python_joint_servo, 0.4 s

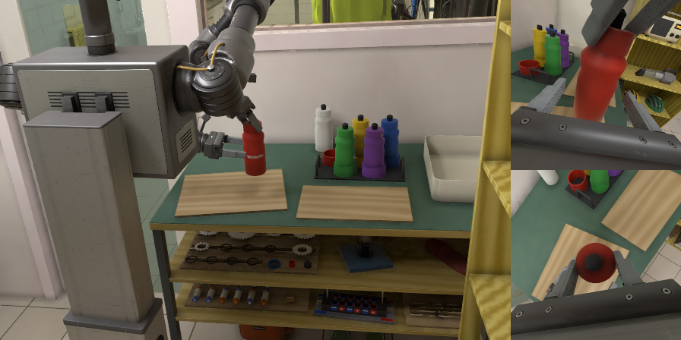R joints 120 7 -130 132 -73 -12 66, 476 -220 272, 41 -33 -85, -63 -78 0, 57. L joints 64 11 -107 91 12 -2 -116, 474 -190 193, 14 -98 -17, -99 -14 0, 95. Torso joints 925. Base. Camera -1033 -645 830, 88 25 -41, 24 -97 -7
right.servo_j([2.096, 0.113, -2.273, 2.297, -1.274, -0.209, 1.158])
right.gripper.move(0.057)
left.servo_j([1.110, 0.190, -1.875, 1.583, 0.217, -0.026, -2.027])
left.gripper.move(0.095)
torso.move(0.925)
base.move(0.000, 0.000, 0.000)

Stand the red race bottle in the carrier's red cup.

right.servo_j([2.075, 0.252, -2.314, 2.176, -1.232, -0.272, 0.868])
right.gripper.move(0.047)
left.servo_j([1.122, 0.279, -1.882, 1.679, 0.220, -0.032, -2.052])
